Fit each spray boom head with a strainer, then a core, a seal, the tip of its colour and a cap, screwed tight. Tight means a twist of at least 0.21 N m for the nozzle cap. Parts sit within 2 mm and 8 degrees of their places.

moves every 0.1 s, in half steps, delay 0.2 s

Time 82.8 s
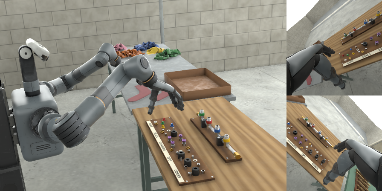C520 R511631583500600500592500538096t517487622i529606624m506607625r482607621e437611503 L471645713500600501408501462096t517513622i529394623m506393625r482393621e378645735

hold
Rm500498500
Rm500481499r501490501
Rm500456486r504458495
Ri500499500m500444464r505436468
Rm500456457r504447448
Rm500480467r501474453
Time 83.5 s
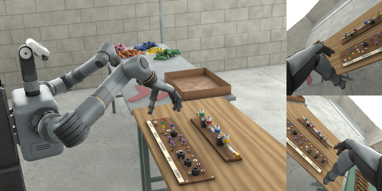C520 R511631583500600500592500538087t517487622i529606624m506575618r484580621e437611503 L471645713500600501408501462096t517513622i529394623m506393625r482393621e378645735

Rr500496474
Rm500498493r500500492
Rm500499496r500500497
R500498500m500500497 L500498500
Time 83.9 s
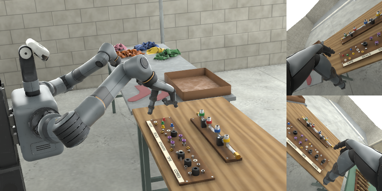C520 R511631583500600500592500538071t517487622i529605624m506544579r487540569e437611503 L471644713500600501408501462096t517513622i529394623m506393625r482393621e378645735

R500490500e500492500 L500490500e500492500
R500482500e500480500 L500482500e500482500
R500474500e499472498 L500474500e498472501
R498466501e500464500 L499466498e498466501
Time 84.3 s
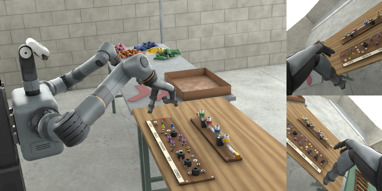C520 R511629583500600500592500538071t517487622i529605624m506544575r487540567e437611503 L471643713500600501408501462096t517513622i529394623m506393625r482393621e378645735

R498458501e500460500 L497458499e500460500
R499452498e503462501 L500452500e503456501
R499452498e506466501 L500452500e504456499
R500456500e506464501 L500454500e503458501
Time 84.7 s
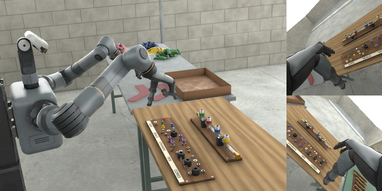C520 R511621583500600500592500538071t517487622i529605624m506544575r487540567e438603503 L471635713500600501408501462096t517513622i529394623m506393625r482393621e378637735

R500460500e501460502 L500458500e500460500
R500462500e500460500 L500464500e500464500
R500458500e500460500 L498460501e500460500
R500460500e500460500 L498460501e500460500
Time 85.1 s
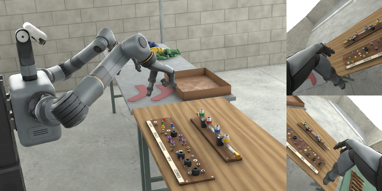C520 R511611582500600500592500538071t517487622i529605624m506544575r487540567e438595503 L471625713500600501408501462096t517513622i529394623m506393625r482393621e379628735

R500462500e500460500 L500462500e498462501
R500462500e500460500 L500460500e500460500
R500460500e500460500 L500460500e500460500
R500462500e500458500 L500462500e500462500
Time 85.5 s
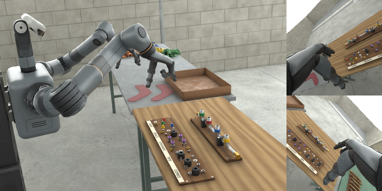C520 R511602583500600500592500538071t517487622i529605624m506544575r487540567e438586503 L471616713500600501408501462096t517513622i529394623m506393625r482393621e379619735

R500460500e500458500 L500460500e500460500
R500456500e500458500 L500458500e500456500
R500458500e500458500 L500460500e498458501
R500460500e500458500 L500460500e500460500
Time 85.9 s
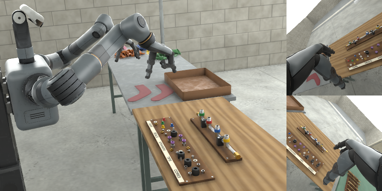C520 R511593583500600500592500538071t517487622i529605624m506544575r487540567e438577503 L471607713500600501408501462096t517513622i529394623m506393625r482393621e379610735

R500458500e500458500 L499458498e500458500
R500458500e500458500 L499458498e500458500
R500460500e497458499 L498458501e500458500
R498460501e500462500 L498460501e500462500
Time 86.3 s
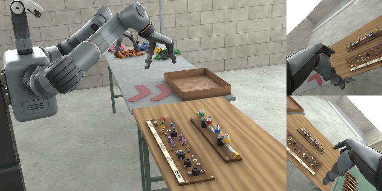C520 R511584583500600500592500538071t517487622i529605624m506544575r487540567e438568503 L471598713500600501408501462096t517513622i529394623m506393625r482393621e379601735

R498460501e500462500 L500462500e500462500
R500462500e500462500 L500462500e500462500
R500462500e500462500 L500460500e500462500
R499462498e500462500 L500460500e500462500
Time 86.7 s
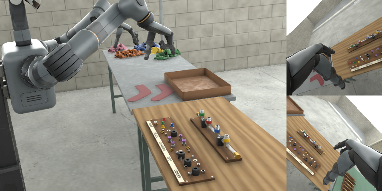C520 R511575583500600500592500538071t517487622i529605624m506544575r487540567e438559503 L471589713500600501408501462096t517513622i529394623m506393625r482393621e378592735

R499462498e499460498 L500462500e500460500
R500462500e497456499 L500464500e497460499
R500468500e494452499 L500468500e496462501
R500474500e493462497 L500476500e496470501
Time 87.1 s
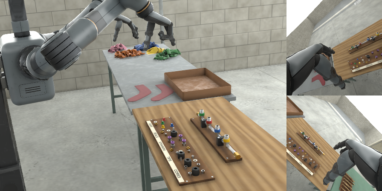C520 R511567582500600500592500538071t517487622i529605624m506544575r487540567e438550503 L471580713500600501408501462096t517513622i529394623m506393625r482393621e379583735

R498484501e497478499 L500484500e498482501
hold
L500498500
hold
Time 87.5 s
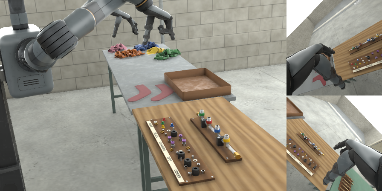C520 R511562583500600500592500538071t517487622i529605624m506544575r487540567e437542503 L471576713500600501408501462096t517513622i529394623m506393625r482393621e378577735

hold
hold
hold
B501500507
B504500519
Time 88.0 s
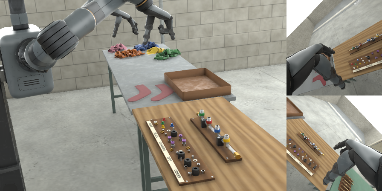C520 R511562583500600500592500538071t517487622i529605624m506544575r487540567e437542503 L471576713500600501408501462096t517513622i529394623m506393625r482393621e378577735

B508500535
R503500508 L502502506 B510500549
L501502509 B512501560
L498502508 B514501567
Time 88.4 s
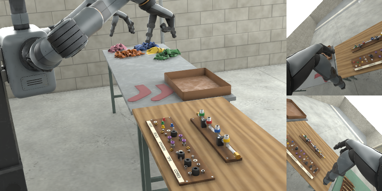C520 R514562593500600501589500545071t517487622i529605624m506544575r487540567e444542507 L465575720500600501411501455096t517513622i529394623m506393625r482393621e373577737

R498498504 L496500505 B516501570
B516501571
B515501571
B514501566
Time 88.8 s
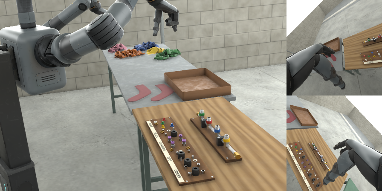C520 R520562629500600500578500562071t517487622i529605624m506544575r487540567e468543528 L445576743500600501422501438096t517513622i529394623m506393625r482393621e352577739

B512501558
B510501547
B507501534
L501498494 B505500519
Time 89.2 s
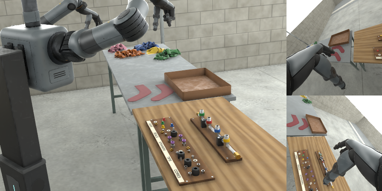C520 R517562662500600500565500576071t517487622i529605624m506544575r487540567e487543554 L422576759500600501435500424096t517513622i529394623m506393625r482393621e331577736

R502500492 B503500506
R503500491 L505496492 B509500499
B522500499
B536500499
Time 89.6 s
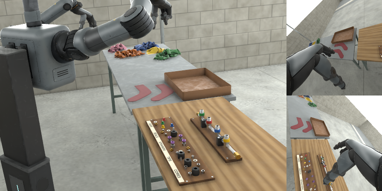C520 R516562670500600500561500579071t517487622i529605624m506544575r487540567e492543564 L416576763500600501439501421096t517513622i529394623m506393625r482393621e324577735

B546500500
B553500500
B556500501
B555500501
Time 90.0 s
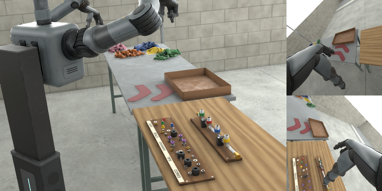C520 R526561682500600501561500579071t517487622i529605624m506544575r487540567e500542574 L426575775500600501439501421096t517513622i529394623m506393625r482393621e333577746

B551500501
B543500501
B532500500
B519500500
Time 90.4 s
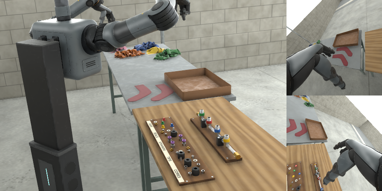C520 R541562703499600500561500580071t517487622i529605624m506544575r487540567e516542594 L441576795500600500439500420096t517513622i529394623m506393625r482393621e347577765

hold
hold
hold
hold
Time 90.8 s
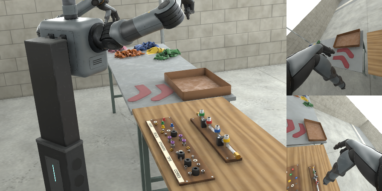C520 R546562709499600500561501580071t517487622i529605624m506544575r487540567e521542602 L446576801500600500439500420096t517513622i529394623m506393625r482393621e353577773

hold
hold
R508524497500502500500t500501501i500499501
R510548482500506500500t500503501i499495502
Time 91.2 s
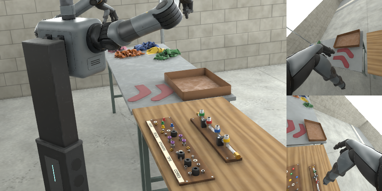C520 R545562707500600500561500580071t517487622i529605624m506544575r487540567e521542601 L445575799500600501439501420096t517513622i529394623m506393625r482393621e353577773

R510576465500512500500t500504501
R515604454500514500500t500504501i499493501
R523618451500516500500t500503501
R526624456500518500500t500507501
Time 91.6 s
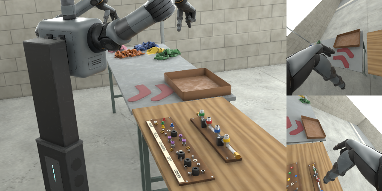C520 R548575703500600500566500576065t517490623i529601625m506544575r487540567e513534596 L445575800500600501439501420096t517513622i529394623m506393625r482393621e353577773

R528626458500516500500i500497499
R525624455500516500500t500508500i500494500
R518622450502516499500t500508500i500496500
R508620447501516497500t500505499i500495500
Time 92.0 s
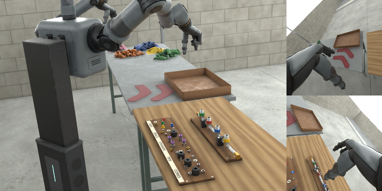C520 R553603693499600500575501567055t517497624i528595625m506544575r487540567e505526594 L445576800500600501439501420096t517513622i529394623m506393625r482393621e353577773

R495618446499516498500t500503500i500496500
R488614446500516500500t499505500i499493500
R480610444502516499500
R469608441501514497500t500507500i500493500
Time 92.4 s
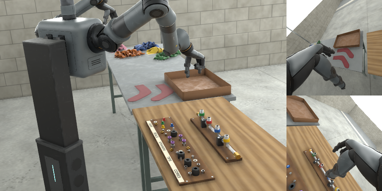C520 R554629681499600500582501557046t517504624i527589625m506544575r487540567e509530595 L445575800500600501439501420096t517513622i529394623m506393625r482393621e353577773

R456602440500514500500t500509500
R448594439500514500500t500509500i499493500
R441588438500512500500t500508500
R436586439500512500500t500507500i499495500
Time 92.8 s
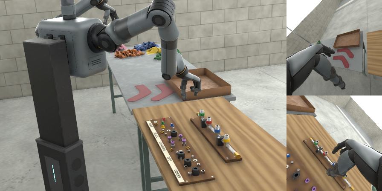C520 R546653668499600500588501547034t517512624i527582625m506544575r487540567e514539594 L445576800500600501439501420096t517513622i529394623m506393625r482393621e353577773

R434584440500512500500t500506500i499495500
R436582442500510500500t500501500i499495500
R442576447500510500500t500503500i499494500
R453566457500508500500t500504500i499494500
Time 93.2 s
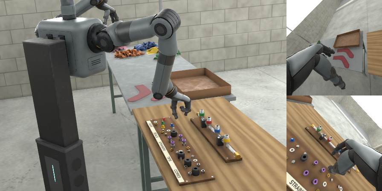C520 R532672654499600500592501538023t517520624i526575625m506544575r487540567e518550593 L445576800500600501439501420096t517513622i529394623m506393625r482393621e353577773

R470550472500504500500t501510498i499491498m500500499r500500499
R485536484500504500500t500502500i500498500r500500499
R494518494r500501500
R497506499r500500501
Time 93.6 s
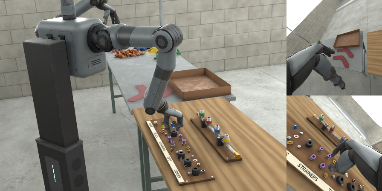C520 R523685646500600500594500534013t517526623i525567624m506544575r487540567e519563591 L445575800500600501439501420096t517513622i529394623m506393625r482393621e353577773

R500500500t500499500m500500501
hold
hold
hold
R498514508
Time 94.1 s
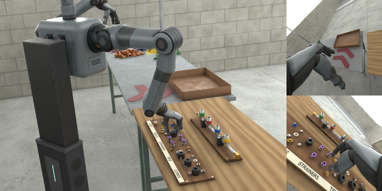C520 R522687645500600500595500533016t517524624i525569625m506544575r487540567e519565590 L445576800500600501439501420096t517513622i529394623m506393625r482393621e353577773

R496528512497498499500
R497532509
R499530503500500500500
R500530500
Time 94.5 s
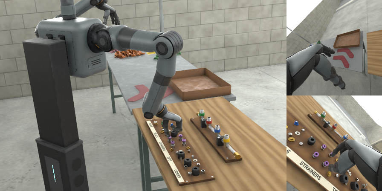C520 R522691647500600499594500534016t517524624i525569625m506544575r487540567e519569591 L445576800500600501439501420096t517513622i529394623m506393625r482393621e353577773

R499530498t500503500i500496500
R499528498t500505500i500494500
R500526500t500505500e504520509
R498516501t500504500i500494500e503514508
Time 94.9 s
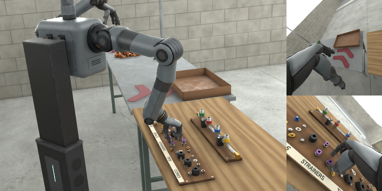C520 R522698647500600500594500533014t517525624i525567625m506544575r487540567e519576591 L445575800500600501439501420096t517513622i529394623m506393625r482393621e353577773

R500504500t500504500i500494500
Rt500504500i500494500
Rt500501500i500497499r500500499
Rt501505498i500494497m500500498r500500498
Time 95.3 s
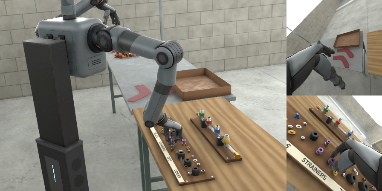C520 R522700647500600499594500533006t517529624i525561626m506544575r487540567e519579592 L445576800500600501439501420096t517513622i529394623m506393625r482393621e353577773

Rt501508497i499492496m500500497r500500497
Ri499493497r500500497
Rt501509498i499493498m500500497r500500497
R500496500t502509498m500500497r500500497
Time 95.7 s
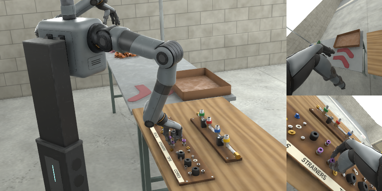C520 R522700647500600499594500533005t516530623i525559624m506544573r487540565e519579592 L445576800500600501439501420096t517513622i529394623m506393625r482393621e353577773

R500478500i499492498m500500497r500500497
R506458498t502507499m500500497r500500497
R538448489500504500500
R574448478499510498500m500500497r500501497
